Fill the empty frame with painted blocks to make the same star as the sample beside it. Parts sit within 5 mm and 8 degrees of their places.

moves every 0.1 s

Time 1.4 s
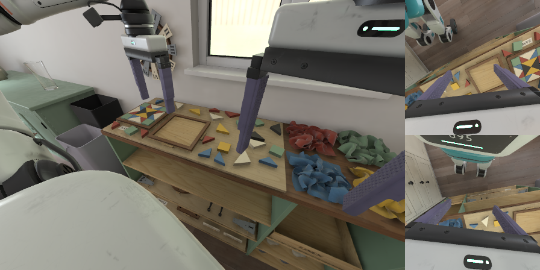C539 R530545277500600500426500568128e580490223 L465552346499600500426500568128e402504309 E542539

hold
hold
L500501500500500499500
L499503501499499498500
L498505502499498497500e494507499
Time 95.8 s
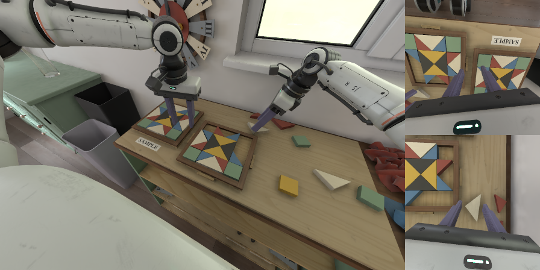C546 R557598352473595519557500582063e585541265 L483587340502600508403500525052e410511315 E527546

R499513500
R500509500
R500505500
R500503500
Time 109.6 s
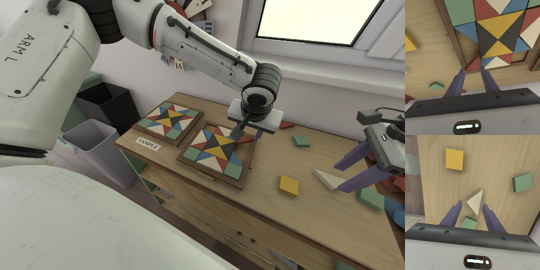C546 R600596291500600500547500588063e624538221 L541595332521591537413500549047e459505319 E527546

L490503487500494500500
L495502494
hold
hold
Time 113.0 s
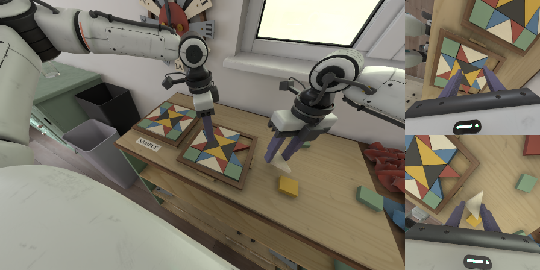C546 R556595309500600500600500505048e604536252 L505591334516599501495500600063e421514320 E527546

R454502517500531500500 L490492501500510503500
R458502516500528500500 L495495501
R464503513501524500500
R475503509501518500500
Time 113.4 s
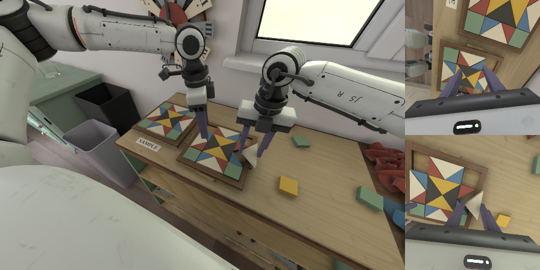C547 R538596315501600499593499464048e590535262 L503589335514599500504500600063e420514320 E527546

R485502506501511501500
R494501503
R498501501500501500500
hold
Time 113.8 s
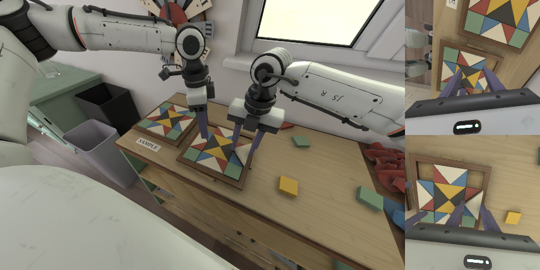C546 R534596317500600500589500454048e586536264 L503589335514599500504500600063e420514320 E527546

hold
R501502499
R502504499
R501505500
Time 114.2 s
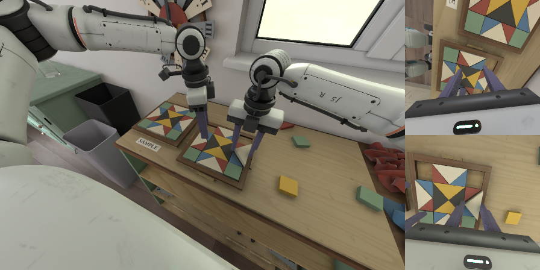C546 R534597317500600500589500454048e587536264 L503589335514599500504500600063e420514320 E527546

R500505500
R498504501
R497504502
R498505501
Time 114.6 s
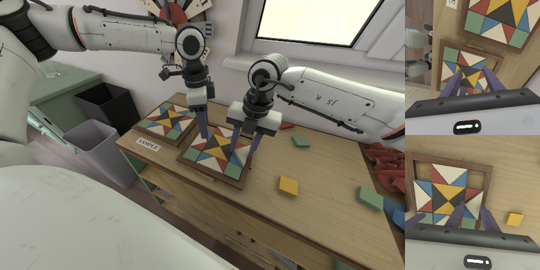C546 R534599317500600500589500455048e586537264 L503589335514599500504500600063e420514320 E527546

R499506500500500500510
R500504500500500500508
hold
hold
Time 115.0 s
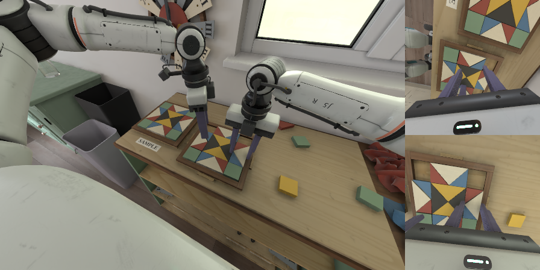C546 R533601317500600500589500455049e586538264 L503589335514599500504500600063e420514320 E527546

hold
hold
R500499500 L501500500
R500497500 L505503500
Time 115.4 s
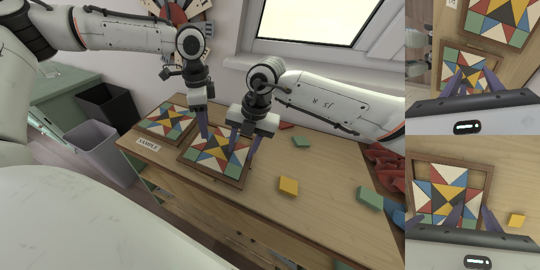C546 R533601317500600500589500455056e586538264 L503589335514599500504500600063e421514320 E527546

R502494500 L510507500500500499500
R508491497500501500500 L520510500500500498500
R515490493500502500507 L530510500500500496500
R527493488500503500500 L538508500500500495500
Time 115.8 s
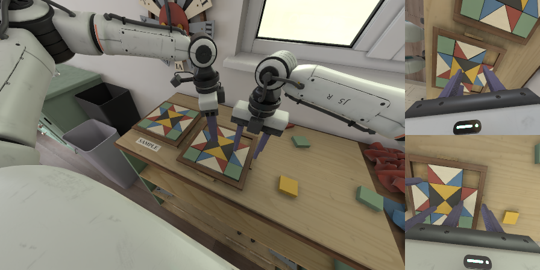C546 R538597315500600500588500453057e589536263 L513593335518598499504500600063e427515322 E527546

R537496485500504500500 L542504500500500495500
R544498482500504500500 L544501500500500494500e531501504
R547499480500504500500 L544500500500500494500e529500502
R548499479499505500500 L544499500500500494500e530503502
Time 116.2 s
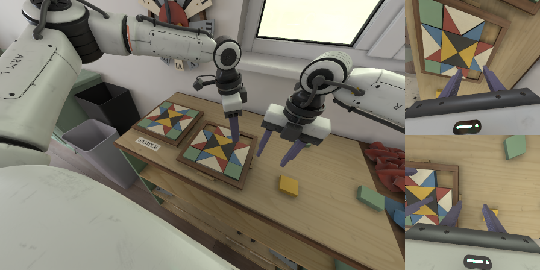C547 R557595307500600501585500447063e604536252 L532593335525597499504500600063e440515324 E527546

R548500479499505500500 L544500500500500494500e530505502
R549501480499505500500 L544501500500500494500e530506501
R549500480500505500500 L543500500500500494500
R548500479500504500500 L543500500500500494500
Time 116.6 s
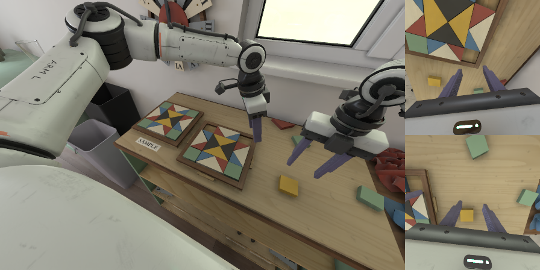C547 R579596298500600501581500441063e616537236 L551593334533594498504501600063e454519325 E527546

R548500479499504500500 L543500500501500494500
R548500480499505500500 L544500500501500494500
R548500480499505499500 L544499500500500494500e532508493
R549501480500505499500 L544500500500500494500e533508491
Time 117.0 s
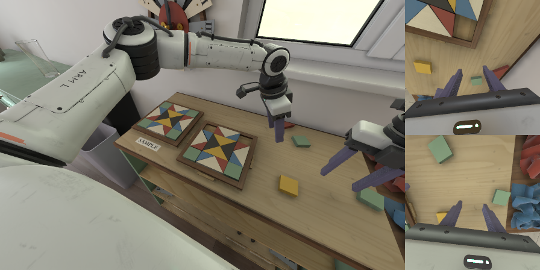C547 R599596289500600500576500436063e624538221 L570593334541591498505500600063e468523322 E527546

R548501480500505500500 L544500500500500494500
R543501482500504500500 L543501500500500494500
R537501484500503499500 L542501500500500494500
R526500489500502499500 L539504500500499495500
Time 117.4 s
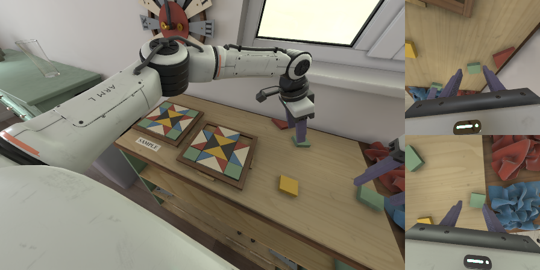C547 R617596281500600500573500431063e627538208 L589594334548588497505501600063e483529317 E527546

R516500493499502500500 L534506500501499496500
R507501497 L524506501501500496500
L514505501
hold
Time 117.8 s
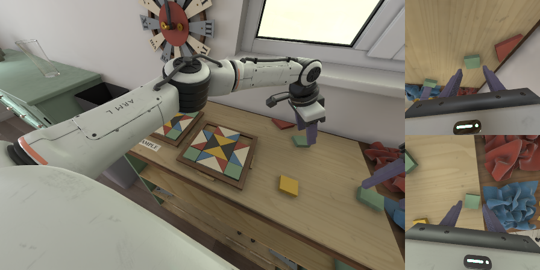C547 R620596280500600499572500430063e628539206 L598596334551586498505500600063e493535311 E527546

L502500500
hold
hold
L501505501
L501511502
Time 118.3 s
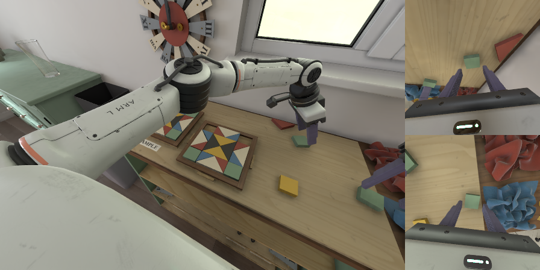C546 R620596280500600499572500430063e628539206 L599597334551586498504500600063e493535310 E527546

L501514502
L500513501
L500509500
L500506501
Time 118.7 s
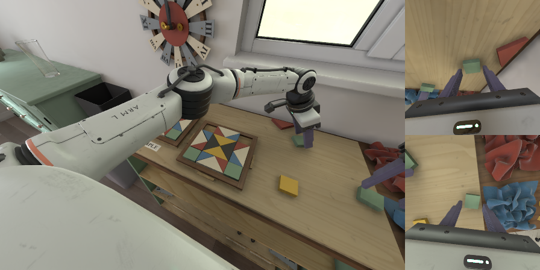C546 R620596280500600499572500430063e627539206 L599602334551586498505500600063e494539310 E527546

hold
hold
hold
L500500500500500500480
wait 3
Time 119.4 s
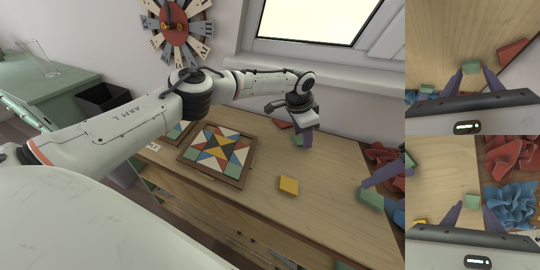C546 R620596280500600499572500430063e627539206 L599603335551586498504500600063e494539310 E527546

hold
hold
hold
hold
L500497500
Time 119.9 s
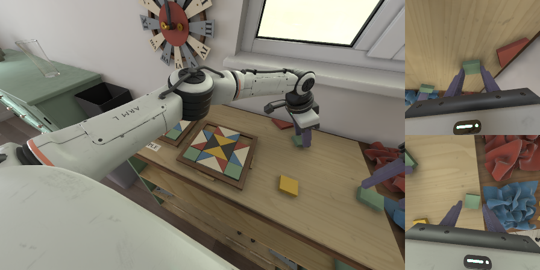C546 R620596280500600499572500430063e627539206 L599603335551586498504500600048e494539310 E527546

L500491500
L499485500e497489501
L497481500e497485502
R500500500 L491482502500502500500
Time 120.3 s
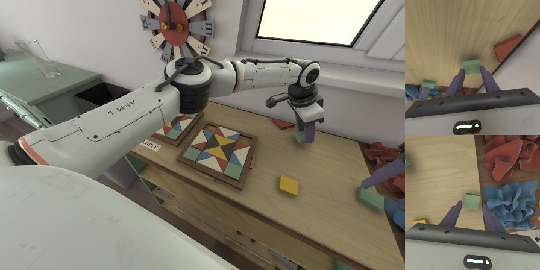C546 R620596280500600499572500430063e627538206 L598596335551586498505499600048e493535310 E527546

L482488503500503500500
L469493506500504500500
L457498508499506500500
L449500509499507500500e449496525
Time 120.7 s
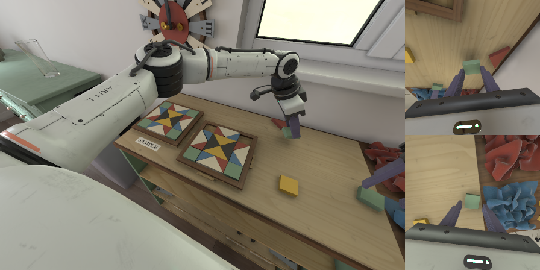C546 R620596280500600499572500430063e627539206 L583593338551586494512499599048e479531319 E527546

L446501509499508500500e447495520
Re500496498 L445500510500508501500
L445500510500508501500
L445500510499508501500
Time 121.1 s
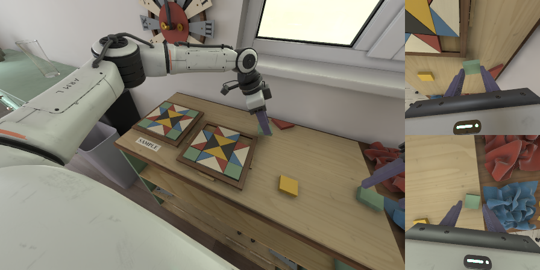C546 R620596280500600500572500430063e628538206 L559593342550586489523499597048e457530327 E527546

L444501510499508501500
L445501510500508500500
L445501509500508500500e456503498
L446501510499508501500
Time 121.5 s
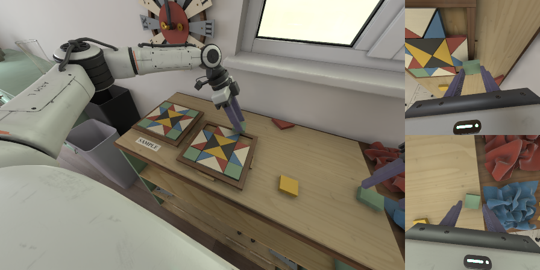C547 R620596280500600499572500430063e628538206 L535593347549585483534499594048e436532328 E527546

L446500510499507501500
L448502509500507501500
L454504508500506500500
L465504507500505500500e480502494
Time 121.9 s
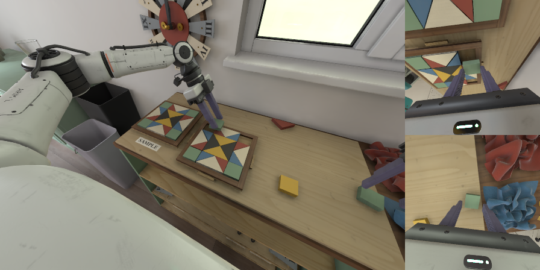C546 R620596280500600499572500430063e628538206 L514594350547585478543499590048e421535325 E527546

L477504505500503501500
L487502503500502501500
hold
hold
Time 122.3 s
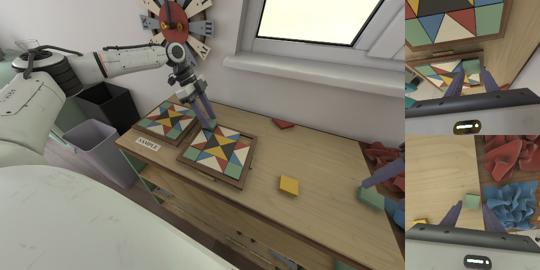C547 R620596280500600499572500430063e628538206 L509595352546586477546500589048e417535324 E527546

hold
hold
R500504501 L500502500
R501509502 L501504500
R501511502 L501506500
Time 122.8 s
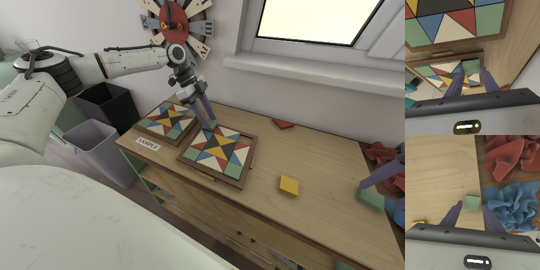C546 R620599280500600499572500430063e627538206 L509596352546586477546500589048e417535324 E527546

R500511501 L501505499
R500509501 L500504498
R500508500 L500503497
R500507500 L500503498
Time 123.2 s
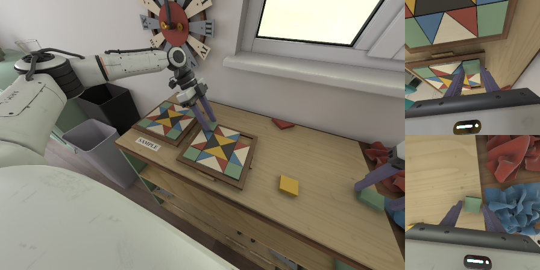C546 R620602281500600499572500430063e627540207 L510598351546586477546500589048e417536324 E527546

R500505500501500500480 L500503499500500500510
L500502499500500500508
hold
hold
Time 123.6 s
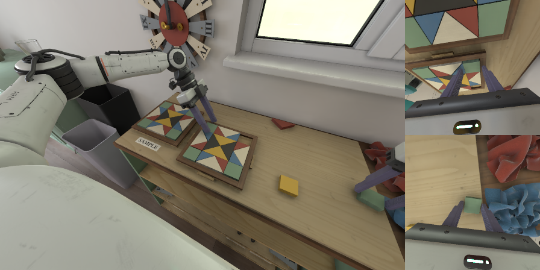C546 R620603281500600500572500430048e628540206 L510599350546586477545500589058e417537324 E527546

hold
hold
R500499500
R500494500 L499496500
R500488500 L498492500
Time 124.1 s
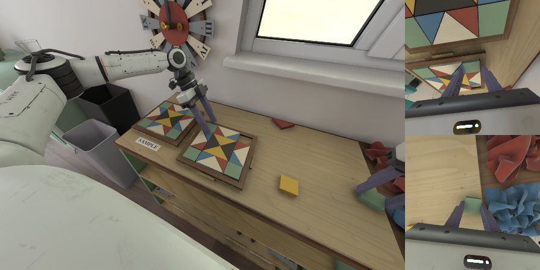C547 R620602281500600500572500430048e628540206 L509598350546586477545500589056e417536323 E527546

R499482501 L492488497501500503500
R497480503499499500500 L483487493503500507540
R489484507 L469490488506500511540
R480491513500498500500 L458494483508500515540e478484488
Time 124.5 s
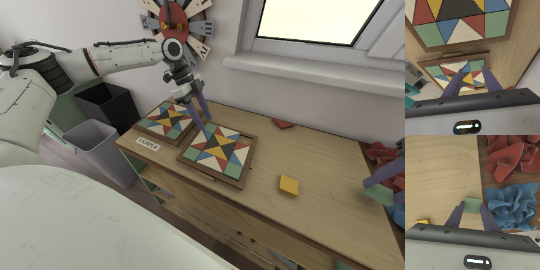C546 R618595282500600499572500431048e627538209 L502593347538591481545500589056e412533321 E527546

R471496519500496499500 L450496480509500518540e477484486
R464499524500496500500 L447495478509500519536e477488485
R460500528500496500500 L450490480508500518500e482490487
R459500529501496500500 L457485483507500516500
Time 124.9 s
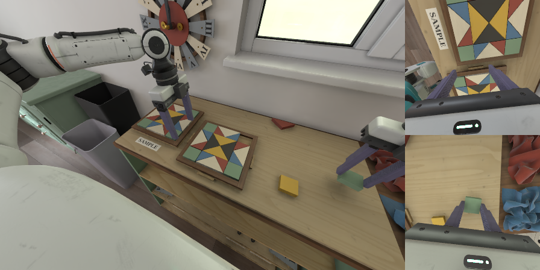C546 R603594292500600499576499435048e624537221 L480590339513599495545499589100e402527315 E527546

R458500529501495500500 L469485488505500512500
R458500528500495500500 L481488492502500508500
R458500528500496500500 L491493497
R458500529501496501500 L498498499500501502500
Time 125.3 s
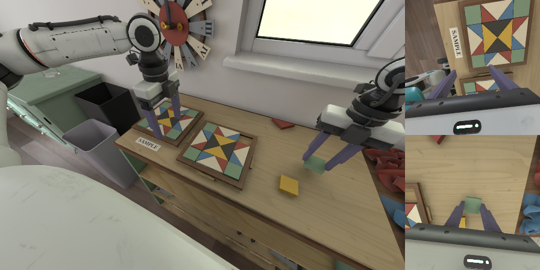C547 R585594305501600499580499440048e615536238 L471585335501600500545500589100e399525313 E527546

R458500529501495501500e474496533
R458500529501495500500e470495534 L500500499500500500500
R458500528501495500500e468496532
R458501528501496500500
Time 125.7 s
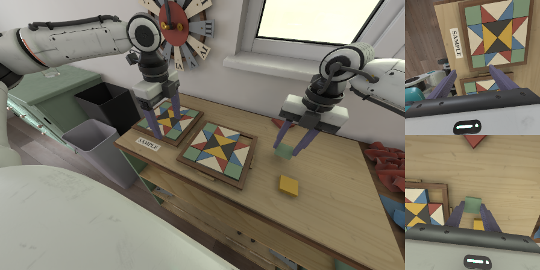C546 R567594318500600499584499446048e603535253 L471585335500600501546499589100e399525313 E527546

R459501529501496500500
R459501528500495500500
R462502525500496500500
R468503522501497500500
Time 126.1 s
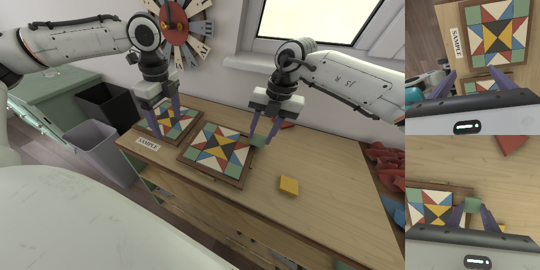C547 R549595330500600498588499452048e585534265 L471585335500600500546500589100e399525313 E527546

R478503516
R487503509501498500500
R494502504
hold
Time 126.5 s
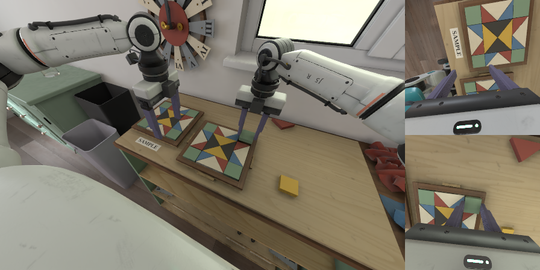C546 R542596334501600500589499454048e576534268 L471585335500600500546500589100e399525313 E527546

hold
hold
hold
R501502500
R502504501
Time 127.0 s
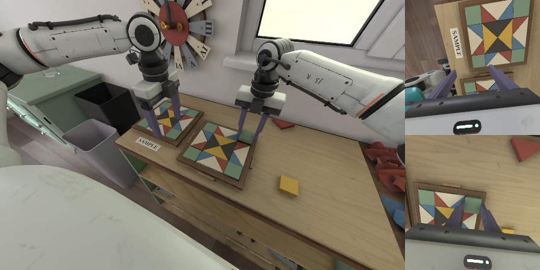C546 R543596334500600500589499454048e577535268 L471585335500600500546500589100e399525313 E527546

R501506501
R499505500
R497504499
R497503499
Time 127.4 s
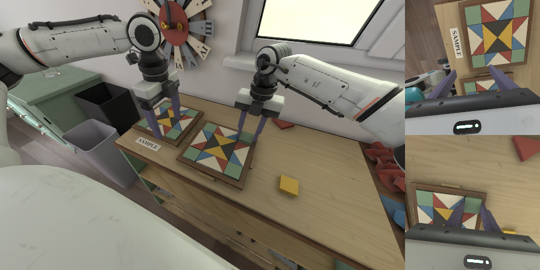C546 R542598334501600500589499454048e577536268 L471585335500600500546500589100e399525313 E527546

R498505499
R499506500500500500510
R500504500500500500508
hold
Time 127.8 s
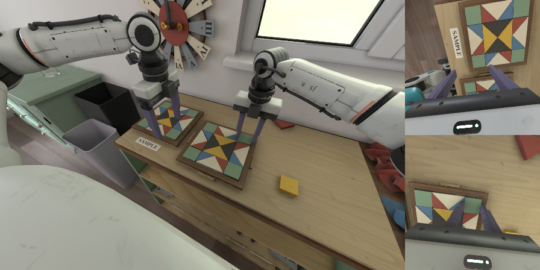C547 R542600334501600500589499455048e577537268 L471585335500600500546500589100e399525313 E527546

hold
hold
hold
R500499500
